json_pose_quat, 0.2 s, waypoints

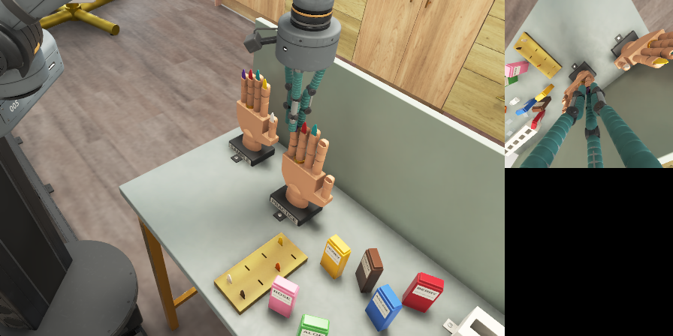R 660 64 225, 0 0 -100, -73 68 0, 12. Base. Camera 625 -529 682, -5 70 -71, 99 11 4
{"arm": {"position": [0.660, 0.064, 0.225], "rotation": [0.001, -0.398, 0.918, 0.002], "gripper": 0.012}, "base": [0.000, 0.000, 0.000]}

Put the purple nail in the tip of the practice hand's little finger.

{"arm": {"position": [0.660, 0.063, 0.227], "rotation": [0.001, -0.398, 0.917, 0.003], "gripper": 0.014}}
